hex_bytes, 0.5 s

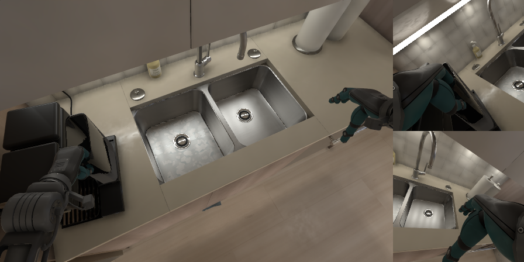R 391 493 287, -2 100 3, 6 -3 100, 96, tips 15 -12 123, 21 106 124, 4 106 125, -13 107 122. L -295 593 190, -1 97 22, 16 22 -96, 3, tips 15 -31 125, 21 -50 125, 4 -47 122, -12 -50 123. Base. Camera 803, 1 89 45, 100 -2 0

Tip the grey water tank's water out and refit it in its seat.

800800800800800800000800800800800800800800800800800800800800800800800800800FFF8008008008018137F58008008007FF7F3802800800800
